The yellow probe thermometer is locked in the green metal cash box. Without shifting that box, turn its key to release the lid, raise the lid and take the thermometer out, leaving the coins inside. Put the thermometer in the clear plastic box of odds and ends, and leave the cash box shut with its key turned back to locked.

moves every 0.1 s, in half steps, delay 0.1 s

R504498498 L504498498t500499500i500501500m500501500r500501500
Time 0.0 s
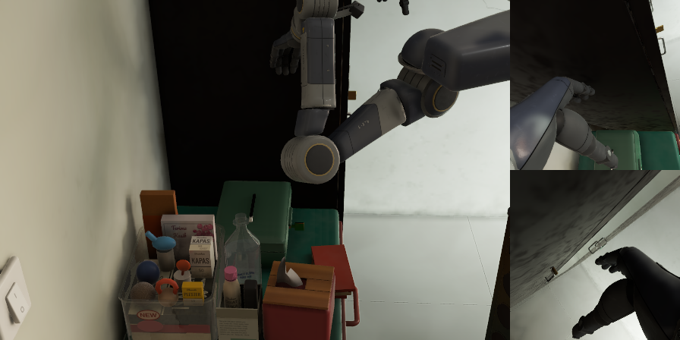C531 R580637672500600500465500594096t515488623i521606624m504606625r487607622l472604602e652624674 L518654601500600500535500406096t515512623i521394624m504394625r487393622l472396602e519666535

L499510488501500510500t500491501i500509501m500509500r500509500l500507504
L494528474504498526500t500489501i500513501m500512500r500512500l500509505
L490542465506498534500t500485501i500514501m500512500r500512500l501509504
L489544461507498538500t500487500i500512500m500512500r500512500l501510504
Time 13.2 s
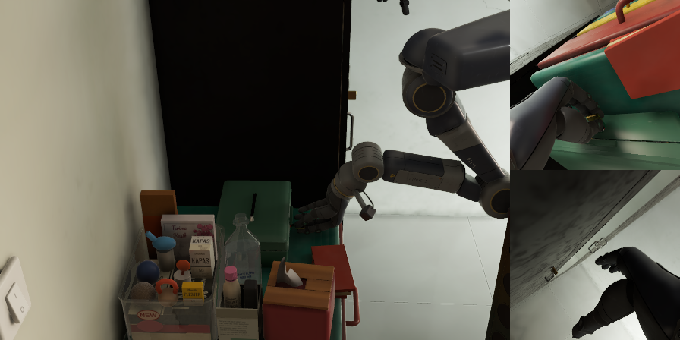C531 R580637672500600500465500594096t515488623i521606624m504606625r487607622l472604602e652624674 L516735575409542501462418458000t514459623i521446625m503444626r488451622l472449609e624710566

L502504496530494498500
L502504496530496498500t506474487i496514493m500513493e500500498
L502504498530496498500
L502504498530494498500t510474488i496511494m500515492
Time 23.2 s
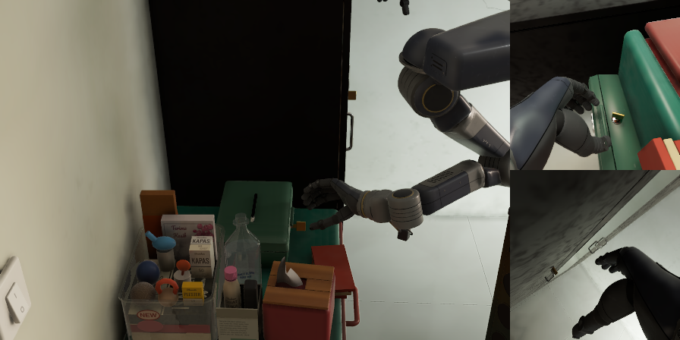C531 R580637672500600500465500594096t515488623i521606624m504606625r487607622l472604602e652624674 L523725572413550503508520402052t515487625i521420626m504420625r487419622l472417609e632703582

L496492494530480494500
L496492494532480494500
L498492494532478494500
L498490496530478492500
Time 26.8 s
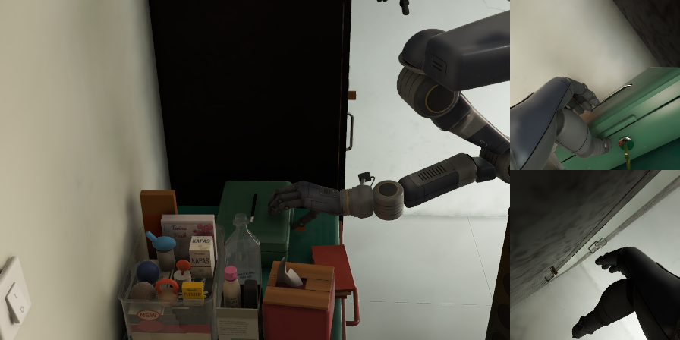C531 R580637672500600500465500594096t515488623i521606624m504606625r487607622l472604602e652624674 L506723570426567507567574493055t515490624i521420626m504420625r487419622l472417609e634701586

Lt500494500
Lt500494500
Lt500494500
L502498498
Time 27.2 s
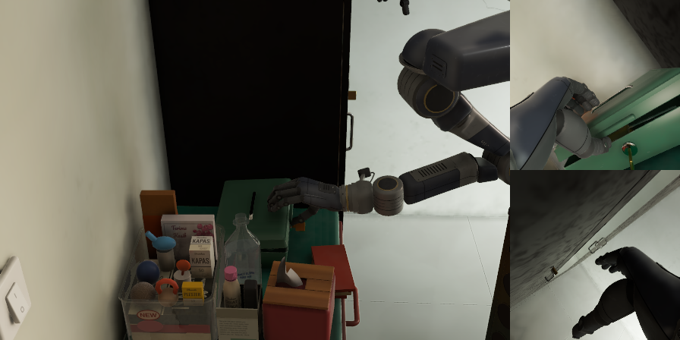C531 R580637672500600500465500594096t515488623i521606624m504606625r487607622l472604602e652624674 L506721570427568507568573493053t515488624i521420626m504420625r487419622l472417609e634701584

L500486498500500496500
L496472500499500492500
L492460501499500490500t501495500
L490456501499500490500
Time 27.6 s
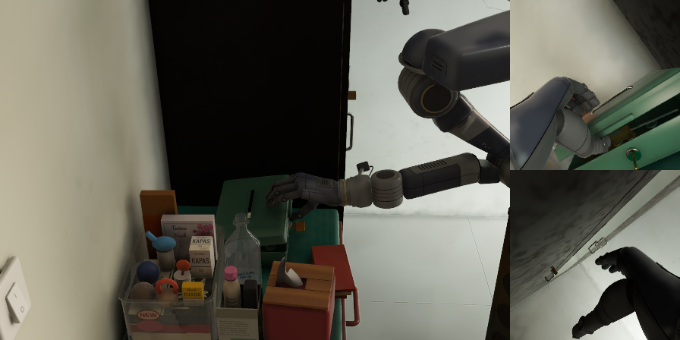C531 R580637672500600500465500594096t515488623i521606624m504606625r487607622l472604602e652624674 L506718571430571507571570492052t514487624i521420626m504420625r487419622l472417609e635701579

L486452501499500488500
L482450501499500486500
L478450500499498484500
L476452498499498484500t501497500
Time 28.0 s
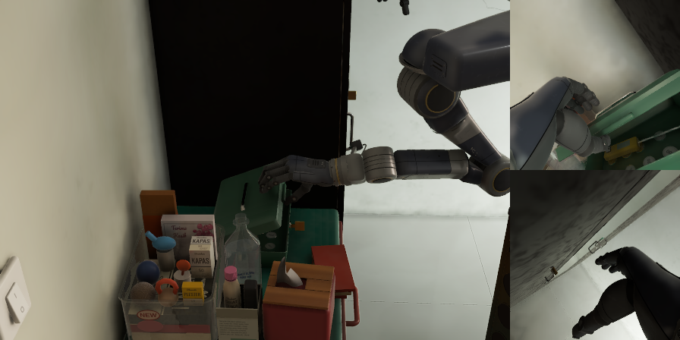C531 R580637673500600500465500594096t515488623i521606624m504606625r487607622l472604602e652624674 L502707571437577506577564492051t515485624i521420626m504420625r487419622l472417609e626708584

L472452498499500486500
L468454498499500486500t501498500
L468456500499500488500t500498499
L466460502501500490500t500499499
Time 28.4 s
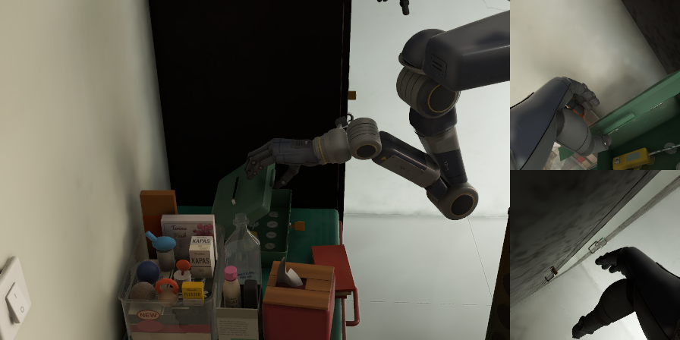C531 R580637672500600500465500594096t515488623i521606624m504606625r487607622l472604602e652624674 L496698571445584505583555491050t516485625i521420626m504420625r487419622l472417609e604720579

L464464503501500490500
L464466503499500490500
L466468502497500492500t500499500
L466472502
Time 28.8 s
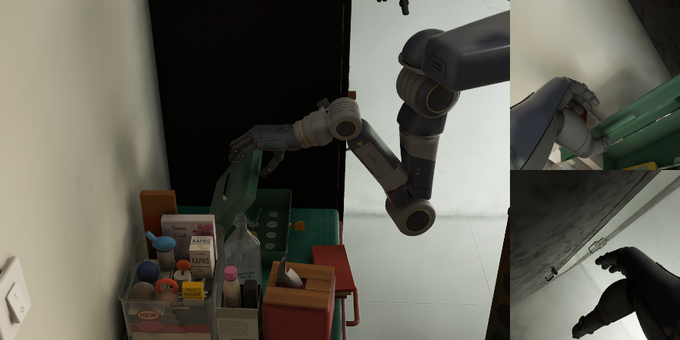C531 R580637672500600500465500594096t515488623i521606624m504606625r487607622l472604602e652624674 L488691572452588505587548492051t516486624i521420626m504420625r487419622l472417609e578723570

L466476502500500496500t499499500
L466478502500500496500
L464480503500500496500
L464482503500500496500
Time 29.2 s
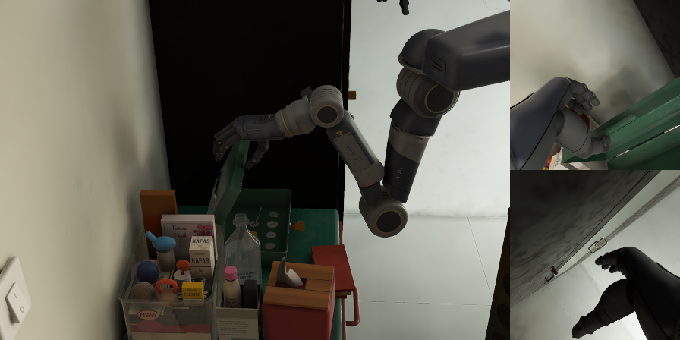C531 R580637672500600500465500594096t515488623i521606624m504606625r487607622l472604602e652624674 L480686573455589504589545491051t515486624i521420626m504420625r487419622l472417609e562721566

L466484502t500499501
L468488502
L470490502t500500501
L470490502
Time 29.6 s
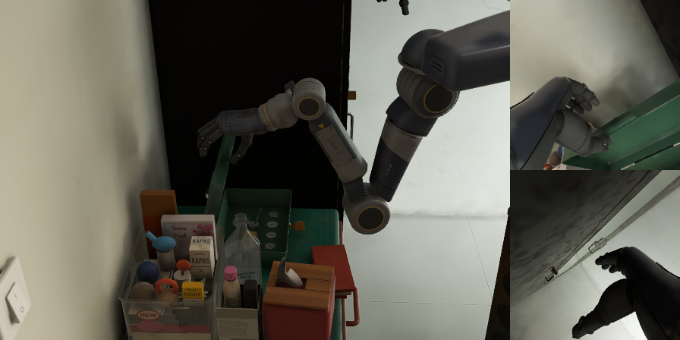C531 R580637672500600500465500594096t515488623i521606624m504606625r487607622l472604602e652624674 L472683574457590504590544491051t515486625i521420626m504420625r487419622l472417609e552717565

L470492502t500501500
L474496502
L478498500
L482498499
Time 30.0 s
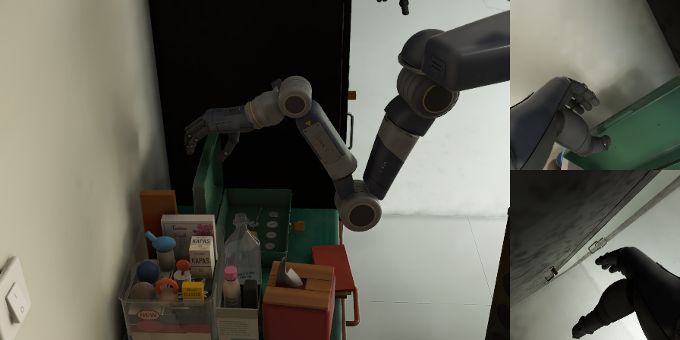C531 R580637672500600500465500594096t515488623i521606624m504606625r487607622l472604602e652624674 L465682574457590504590544491052t515486625i521420626m504420625r487419622l472417609e548715565

L490498499
hold
hold
hold
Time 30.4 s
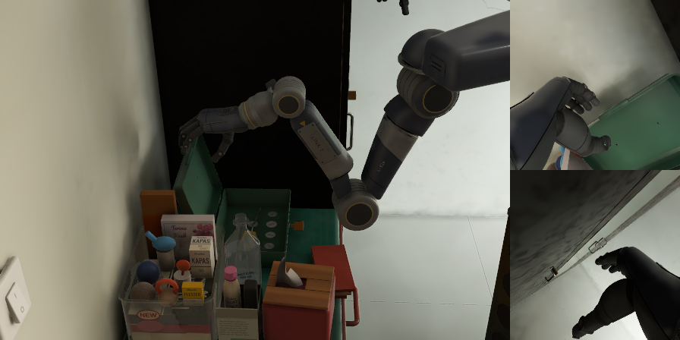C531 R580637672500600500465500594096t515488623i521606624m504606625r487607622l472604602e652624674 L463682574456590504589544491052t515487625i521420626m504420625r487419622l472417609e546714565

hold
hold
L504498500
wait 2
L520490497499500484500
L536486494496500468500
L545498487492500465500
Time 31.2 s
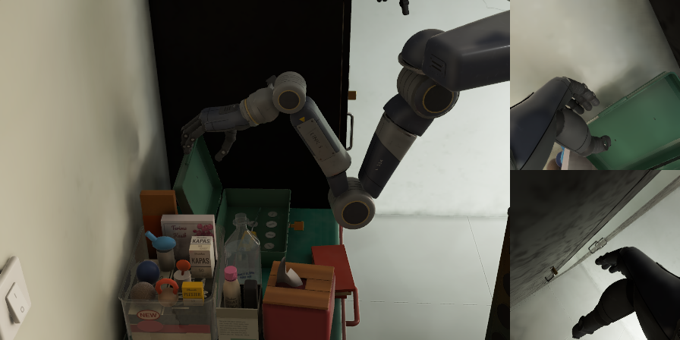C531 R580637672500600500465500594096t515488623i521606624m504606625r487607622l472604602e652624674 L466681574463593503593537491052t515487625i521420626m504420625r487419622l472417609e544713564

L551522480488498467500
L556550472482498473500e519508487
L558570468479498479500e551530488
L558580466477498482500
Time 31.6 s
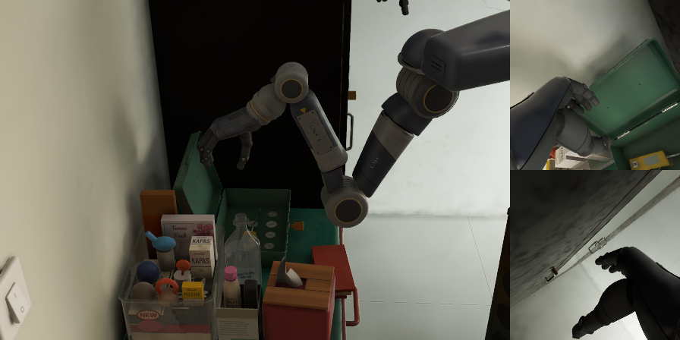C531 R580637672500600500465500594096t515488623i521606624m504606625r487607622l472604602e652624674 L477689569485599492598514490052t515487625i521420626m504420625r487419622l472417609e540710562

L556578466479498483500
L544564473483498487500
L533546480487498491500
L517522489492500495500
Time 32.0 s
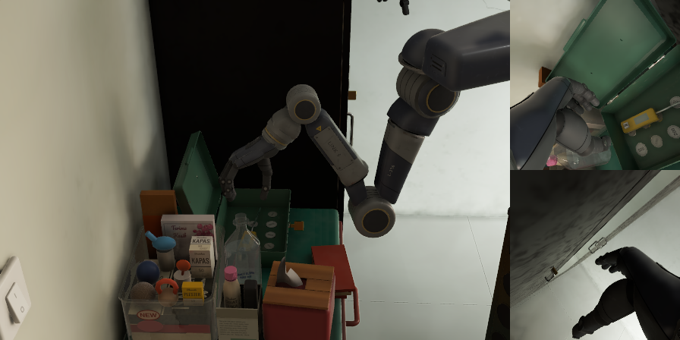C531 R580637672500600500465500594096t515488623i521606624m504606625r487607622l472604602e652624674 L488705563496598478599502490052t515487625i521420626m504420625r487419622l472417609e555718562

L506506496
hold
hold
hold
Lt500503500i499496500m500505498r500501500
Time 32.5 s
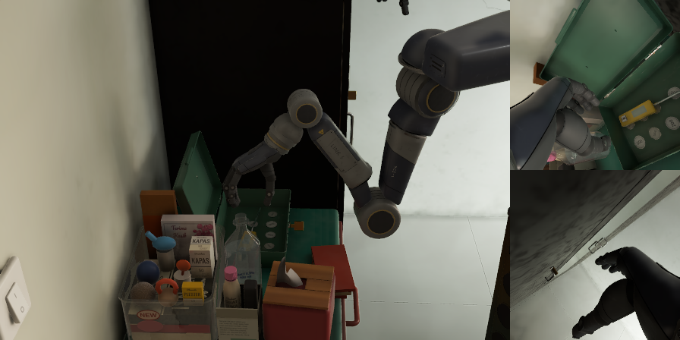C531 R580637672500600500465500594096t515488623i521606624m504606625r487607622l472604602e652624674 L489707562498597476599500490052t515487625i521420626m504420625r487419622l472417609e558719563

Lt500511501i498488501m500521488r501515495l501507500
Lt500519500i496481500m501534469r502534477l504529493
Lt500521498i495482498m502530460r502537458l507543472
Lt500516497i496486497m502516466r500524454l505534458
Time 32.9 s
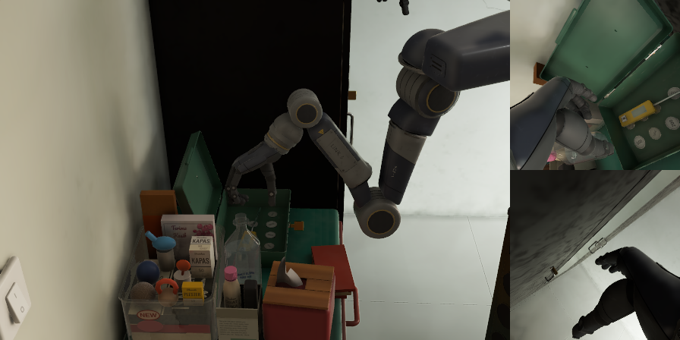C531 R580637672500600500465500594096t515488623i521606624m504606625r487607622l472604602e652624674 L489707562498597476600500490060t515501626i518404627m505448605r490444609l475436606e558719563

Lm501504482r500509470l502515459
Lm501502492r501502488l500502477
Lm500500495r501500498
Lm500500496r501500498l501500498
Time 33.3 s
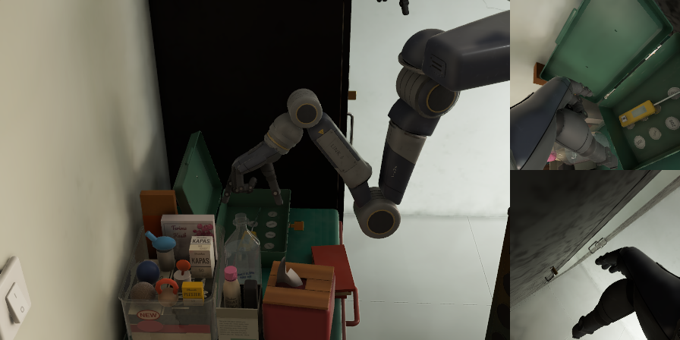C531 R580637672500600500465500594096t515488623i521606624m504606625r487607622l472604602e652624674 L489707562498597476600500490072t515512623i515394624m506457578r489460570l478461562e558719563

Lm500499497l501500498
Lr500500498
L502502498t501496502i500509502r500500497
L498518494500504500500t501488502i500517502
L491536491500508500500t500489501i500516501
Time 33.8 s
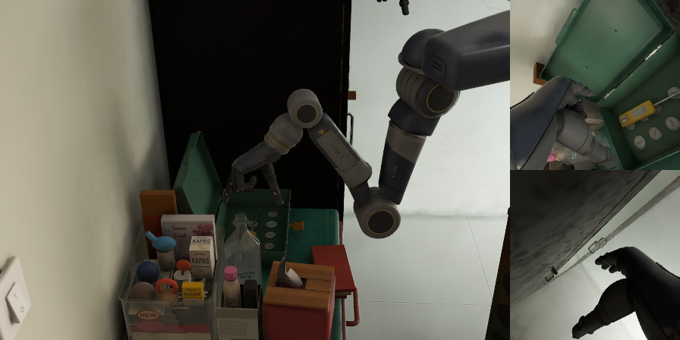C531 R580637672500600500465500594096t515488623i521606624m504606625r487607622l472604602e652624674 L489707562498597476599500490071t515512623i515396624m506456574r490460568l479461559e558719563

L489544489500510500500t500487500i500512500
L489546491500510502500t500489500i500511500
L487546491500510502500t500488500i500512500
L487546491500510500500t500487500i500505500
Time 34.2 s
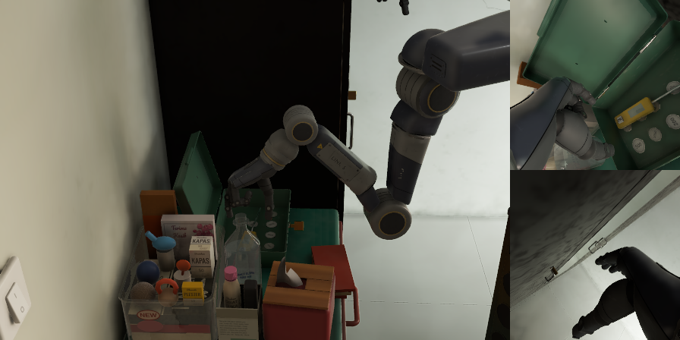C531 R580637672500600500465500594096t515488623i521606624m504606625r487607622l472604602e652624674 L486716560496597476599500483046t515496624i515415625m506456574r490460566l479461559e565721565

L491546491500510500500t500489500i500505500
L493546492500508502500t500494500i500507499m500500499r500500499
L498548494t500501500i500502500m499500500r500499500
L500546496500502500500t500497499i500505499m500501500
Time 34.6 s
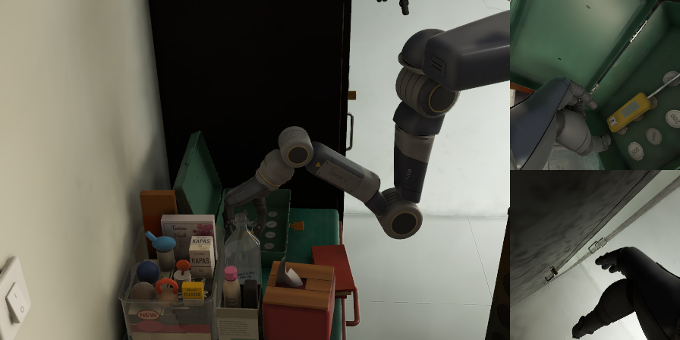C531 R580637672500600500465500594096t515488623i521606624m504606625r487607622l472604602e652624674 L483727558495597476597500477028t515484624i515424625m506456574r490460566l479461559e571723567

L502536498t500499500i500498500m500500501
L502528500
L502522500
L502518498
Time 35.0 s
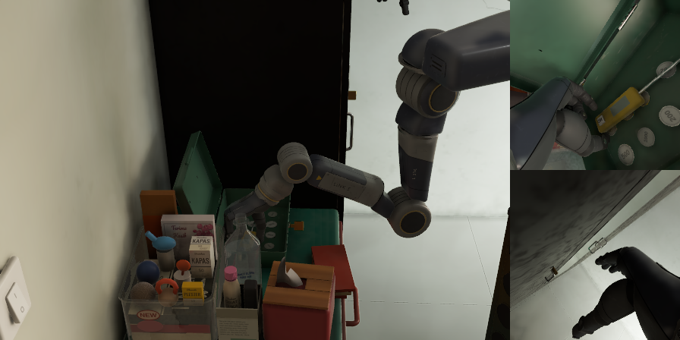C531 R580637672500600500465500594096t515488623i521606624m504606625r487607622l472604602e652624674 L483735558495597476597500476027t515483624i515425625m506457574r490459566l479461559e576723569

L502512498
L502508498
hold
hold
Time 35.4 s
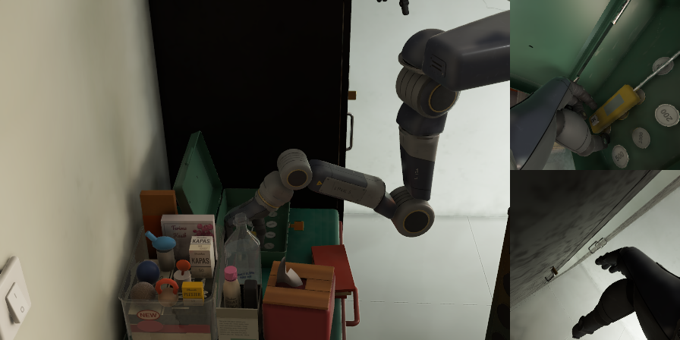C531 R580637672500600500465500594096t515488623i521606624m504606625r487607622l472604602e652624674 L483739558494597476597500476027t515483624i515424625m506456575r490459566l479461559e578723569

hold
Lt500495500i500504500
hold
Lt500495500
Lt500496500i500504500
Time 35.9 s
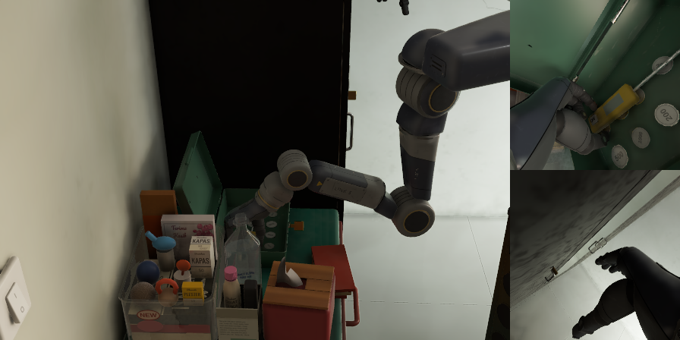C531 R580637672500600500465500594096t515488623i521606624m504606625r487607622l472604602e652624674 L483739558494597476597500476022t515479624i515427625m506456575r490459566l479461559e578723569

Lt500496500
Lt500496500i500504500
Lt500496500i500503500
Lt500496500i500504500
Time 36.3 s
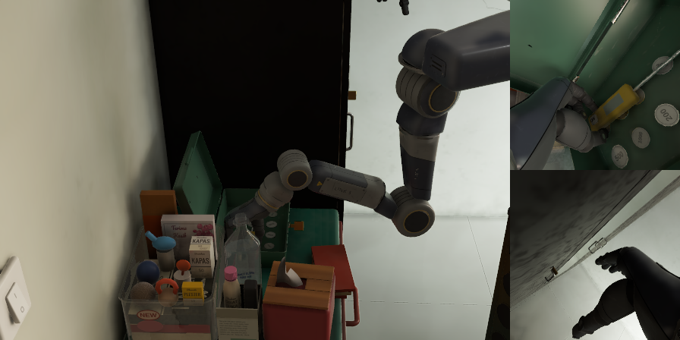C531 R580637672500600500465500594096t515488623i521606624m504606625r487607622l472604602e652624674 L483739558494597476597500476016t515474625i516431625m506456575r490459566l479461559e578723569

Lt500499500i499500500
Lt500495499i500504499m500500499r500500499
Lt500491498i501509498m500500497r500500497l500500498
Lt501489497i502511497
Lm500500497r500500497l501500497
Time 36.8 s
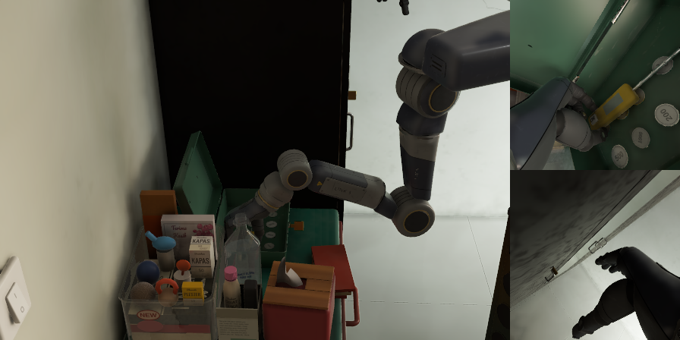C531 R580637672500600500465500594096t515488623i521606624m504606625r487607622l472604602e652624674 L483739558494597476597500476014t515473625i515432625m506456574r490459565l479461559e578723569

Lt501488497i501511497m500500497r500500497l501499497
Lm500500497
Li501511498m500500497r500500497l500500498
Lm500500497r500500497l500500498
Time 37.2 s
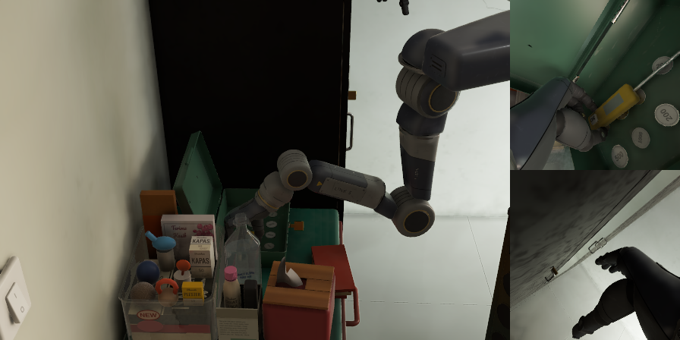C531 R580637672500600500465500594096t515488623i521606624m504606625r487607622l472604602e652624674 L483739558494597476597500476013t515473624i515433625m506456570r490459562l479460555e578723569

L504494500t500491498i501508498m500500497l500500498
L504488500t500494499i500506499m500500497r499499497l500499498
L502480500502500500500t500495499i500505499
L502470500504500500500t500496499i500504499r499498499l500499500
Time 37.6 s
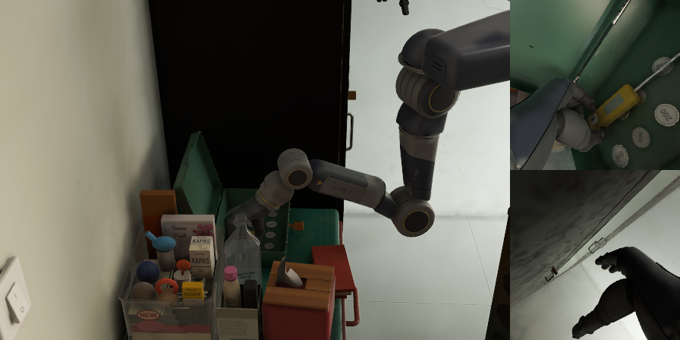C531 R580637672500600500465500594096t515488623i521606624m504606625r487607622l472604602e652624674 L483738558494597476597500476014t515473624i515432625m506456566r490459559l479460553e578723569

L502458502506500500500i501504499m500500501r500499501l500500501
L504446506508500499500t500497499i501503499m500500502r500500502l500500502
L505438510510500497500m500500503r500501503l500500502
L507434516514502495500m500500503l501500502
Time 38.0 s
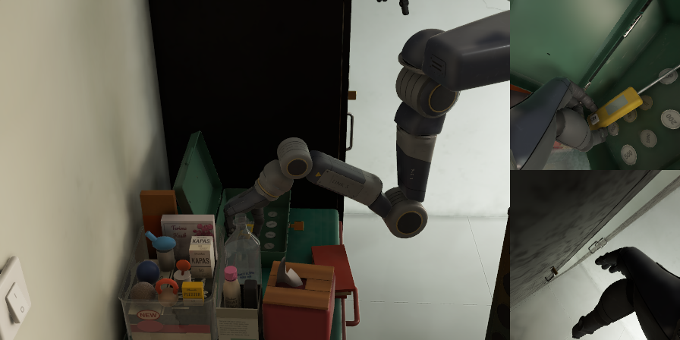C531 R580637672500600500465500594096t515488623i521606624m504606625r487607622l472604602e652624674 L483729559495598480597500476014t515473624i515432625m506456566r490458559l478460553e572723567

L510430521518502495500t500497500i500503500m500500503r500500502
L510428529522500494500l501501502
L511428537526498494500r500500501
L513430545528500492500m500500501
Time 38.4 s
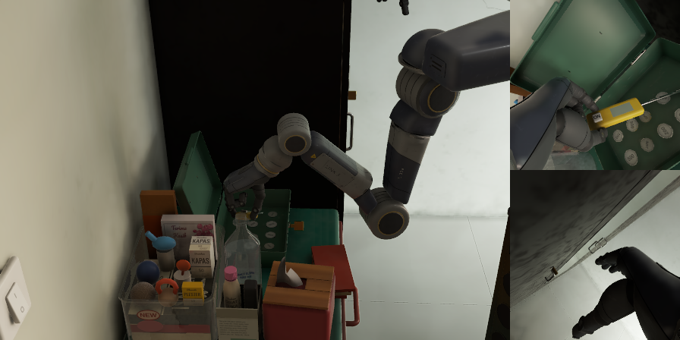C531 R580637672500600500465500594096t515488623i521606624m504606625r487607622l472604602e652624674 L484715564498600493597500475015t515473625i515431625m506456569r490459561l479460555e561720564

L518436551530500492500t500498499i500503499r500501501
L518442557532500492500m500500501
L515444547526500494500r500500501
L508442522514500497500e461472461
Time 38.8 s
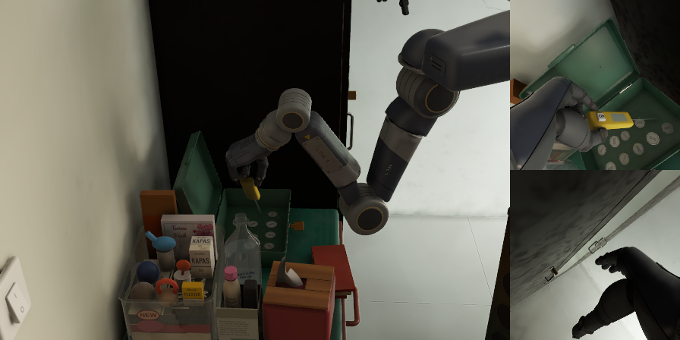C531 R580637672500600500465500594096t515488623i521606624m504606625r487607622l472604602e652624674 L488701576504599515597500475015t515474624i515432625m506457570r490460563l479461556e550716563

L504456504t501497500e472472438
L504480494e489484461
hold
hold
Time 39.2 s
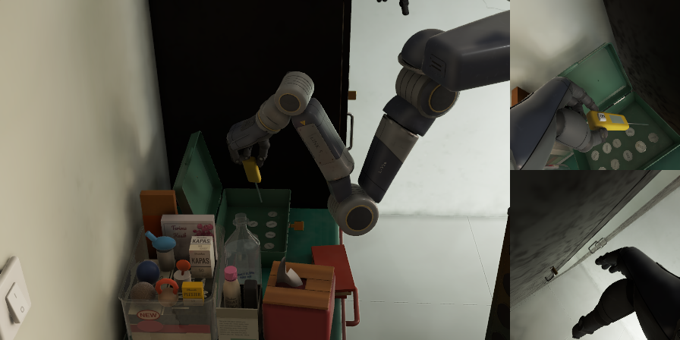C531 R580637672500600500465500594096t515488623i521606624m504606625r487607622l472604602e652624674 L488693579505598520597500476015t515474625i515432625m506457570r490459563l479461557e544711555

hold
L502498500
L502494494498500502500t500496499i501504499m500500501
L494468474491494509500t500491498i501508498m500500499r500500499l500500499e483478463
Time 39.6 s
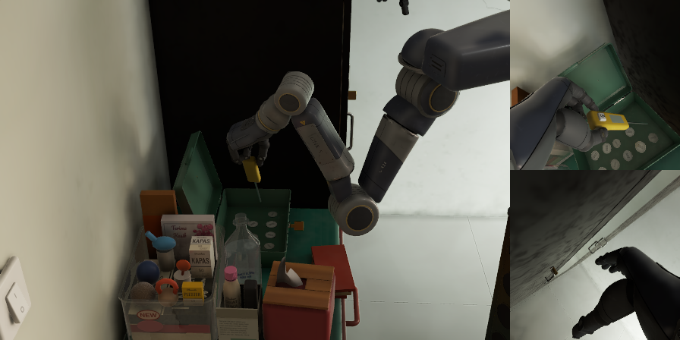C531 R580637673500600500465500594096t515488623i521606624m504606625r487607622l472604602e652624674 L488692579505598520597500475015t515474625i515431625m506457570r490459563l479461557e544711555

L489440457481490515500t500489497i501510498m500500497r500500497l500500498e471456430
L488428447475488518500e466442420
L488428445475486520500i501510498m500500497r500500497l501499498e471438428
L486428447475486520500t501491498m500500497r500499497l501499498e476440440
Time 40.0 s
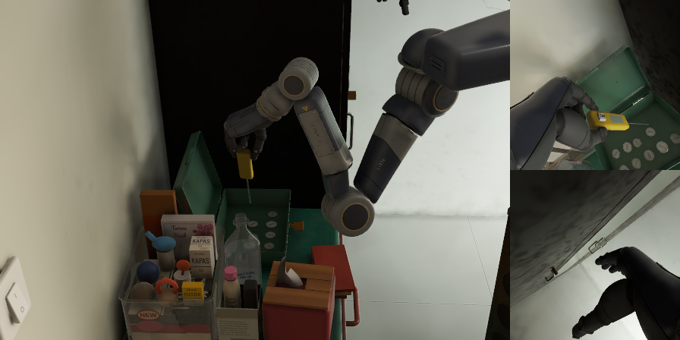C531 R580637672500600500465500594096t515488623i521606624m504606625r487607622l472604602e652624674 L485682571495600508598506481013t515472624i515432625m507457568r490459561l479461555e539703543

L482428447475488520500m500500497l501499498e477442454
L474434446477488516500e474446470
L466438442479490510500m500499498r500499498l500499498e472448478
L454448441480492499500e467450492
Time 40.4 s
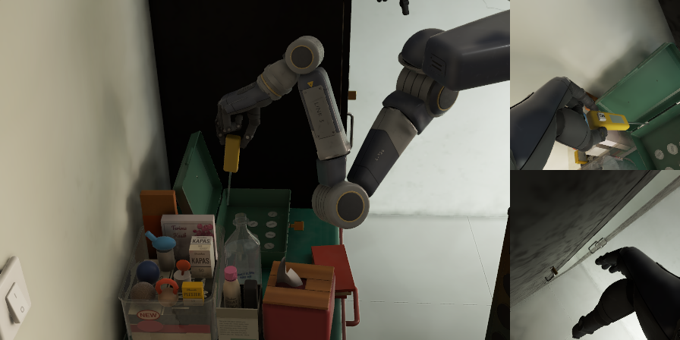C531 R580637672500600500465500594096t515488623i521606624m504606625r487607622l472604602e652624674 L480667559482598489598517489013t515472624i515432625m507457565r490458558l479459553e533690533

L444460442483496493500e463458511
L449474453489498491500e469466512
L462484467493498492500
L481492481496500496500
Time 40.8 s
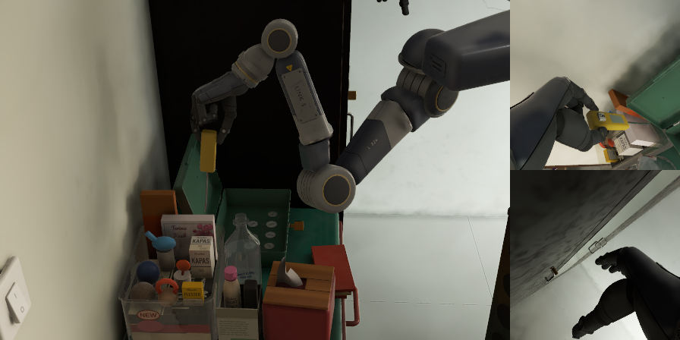C531 R580637672500600500465500594096t515488623i521606624m504606625r487607622l472604602e652624674 L469659547486596477599512490014t515472624i515432625m507456564r490458557l479459551e526680533

hold
hold
hold
L504514498496498500500e503518510
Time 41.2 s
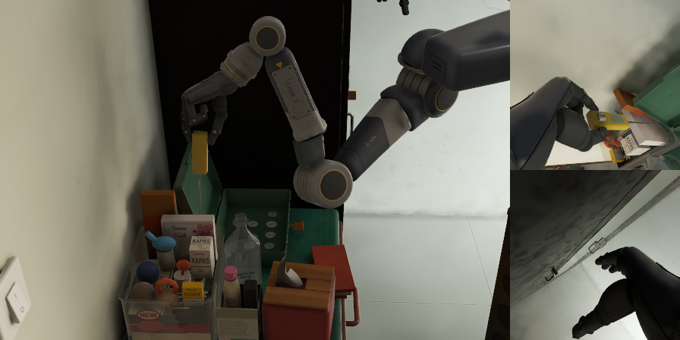C531 R580637672500600500465500594096t515488623i521606624m504606625r487607622l472604602e652624674 L466658545488596475599510490014t515472624i515432625m507456564r490458557l479459551e525678532

L504532494492498503500e506538524
L502548496e513558537
L502560498498500502500e519568547
L504570498500500506500e532578552
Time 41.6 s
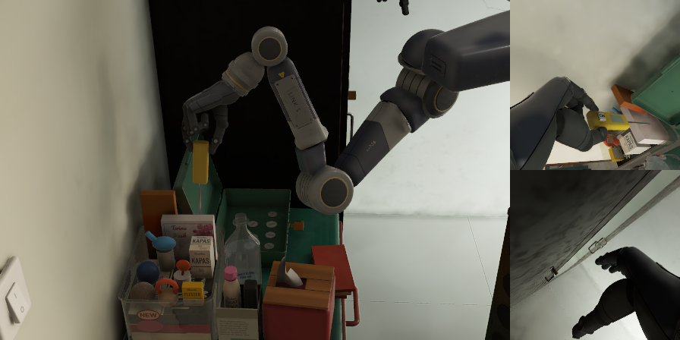C531 R580637672500600500465500594096t515488623i521606624m504606625r487607622l472604602e652624674 L466664544487595472599510491014t515472624i515432625m507456564r490458557l479459551e527686537

L506574496501500508500e542582555
L506572498501500510500e550578561
L508566499501500514500e554572562
L508560497501500514500e560562554
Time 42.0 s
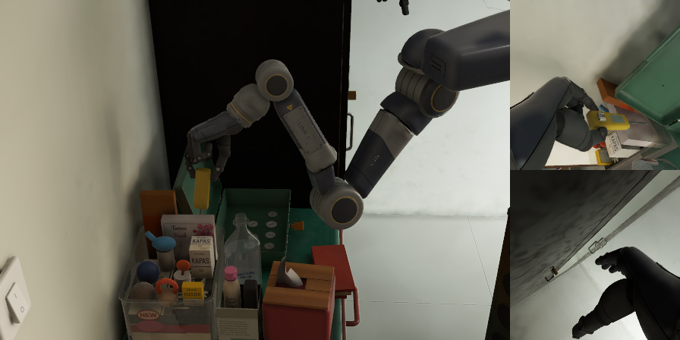C531 R580637672500600500465500594096t515488623i521606624m504606625r487607622l472604602e652624674 L466680544482594472598516491014t515472624i515432625m507456564r490458557l479459551e535703549

L508556497501500514500e563552542
L510548497501500514500e563544538
L512540497501500514500e557536536
L510532499501500512500
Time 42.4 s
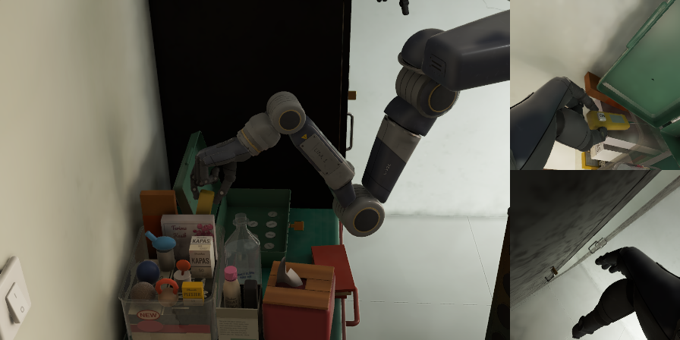C531 R580637672500600500465500594096t515488623i521606624m504606625r487607622l472604602e652624674 L467693543472592473596526491014t515472624i515432625m507456564r490458557l479459551e549715559

L508524499501500510500
L506512498
hold
hold
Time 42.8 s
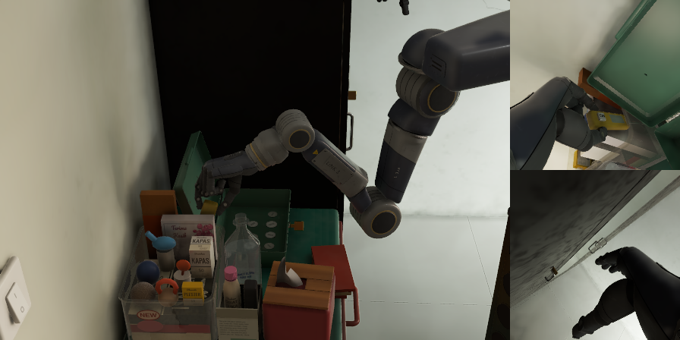C531 R580637672500600500465500594096t515488623i521606624m504606625r487607622l472604602e652624674 L468698543466590473594533491014t515472624i515432625m507456564r490458557l479459551e557719563

hold
Lt500495499i501505499
Lt500501500i500501500
Lt500502500i500498500
Lt500503500i500497500
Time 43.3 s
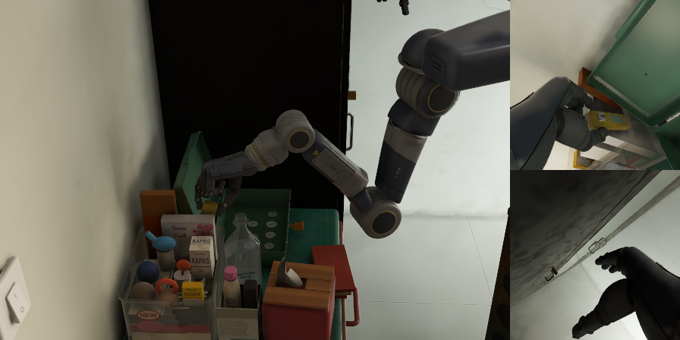C531 R580637672500600500465500594096t515488623i521606624m504606625r487607622l472604602e652624674 L468698543466590473594533491015t515473624i515432625m507456564r490458557l479459551e557719563

Lt500503500i500496500
Lt500508500i500492500m500501503r500501502l500501501
Lt500511500i500491500m500500506r500500504l501503503
Lm500501507r500501503l500502505
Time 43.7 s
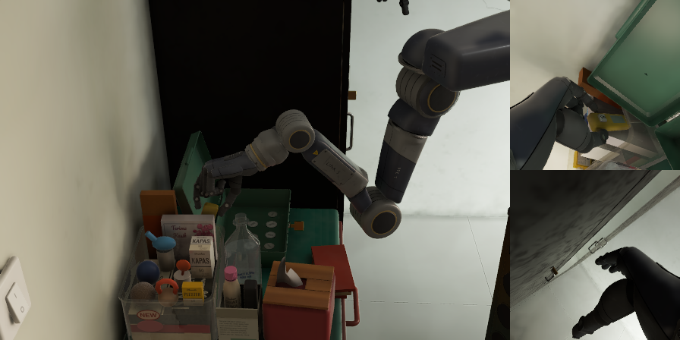C531 R580637672500600500465500594096t515488623i521606624m504606625r487607622l472604602e652624674 L468698543466590473594533491021t515478624i515427625m507456564r490458557l479459551e557719563

Lm500500506r500501506
Lm500500505
Lr500501505l500500502
hold
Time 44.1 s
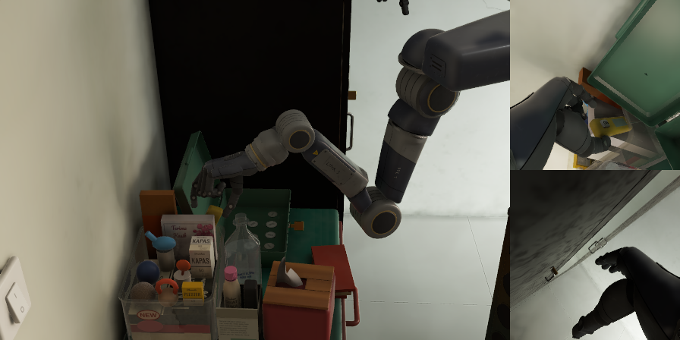C531 R580637672500600500465500594096t515488623i521606624m504606625r487607622l472604602e652624674 L468698543466590473594533491033t515487624i515420625m507457572r491460563l478461556e557719563

L508498499l500500502
L514496499
L520474505502500500500l501500502
L525438518504500500500
